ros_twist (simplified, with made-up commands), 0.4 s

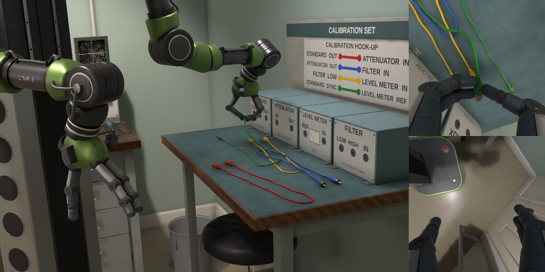R 216 -232 928, 22 -2 -97, 97 -9 23, 126, tips 0 -75 146, 12 74 147, -12 74 147. L 252 574 923, -1 5 -100, -100 -8 1, 6, tips 0 15 126, 12 -8 129, -12 -8 130. Base. Camera 707 -903 1257, -37 90 -24, 93 37 -5

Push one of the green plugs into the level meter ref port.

right_twist: {linear: {x: 0.000, y: -0.001, z: 0.000}, angular: {x: 0.00, y: 0.00, z: 0.00}}
right_gripper: {position: 0.126}
right_thumb: {thumb_x: 0.000, thumb_y: 0.000, thumb_z: 0.000}
right_index: {index_x: 0.000, index_y: 0.000, index_z: 0.000}
right_middle: {middle_x: 0.000, middle_y: 0.000, middle_z: 0.000}
left_twist: {linear: {x: 0.109, y: -0.097, z: 0.000}, angular: {x: 0.00, y: 0.01, z: -0.71}}
left_gripper: {position: 0.000}
left_thumb: {thumb_x: 0.000, thumb_y: 0.000, thumb_z: 0.000}
left_index: {index_x: 0.000, index_y: 0.000, index_z: 0.000}
left_middle: {middle_x: 0.000, middle_y: 0.000, middle_z: 0.000}
cmd_vel: {linear: {x: 0.000, y: 0.000}, angular: {z: 0.000}}
